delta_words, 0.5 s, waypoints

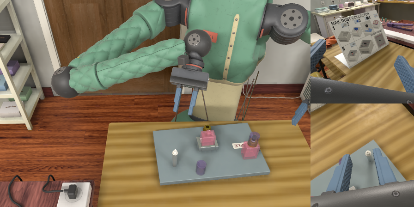R 80 619 646, -22 67 -71, -96 0 30, 35. L 405 539 499, -67 7 -74, -70 28 66, 110. Camera 841, -1 68 74, 100 1 0

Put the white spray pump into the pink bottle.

R left 21 down 75 near 23 ccw 19 L up 1 away 1 tipaway 0
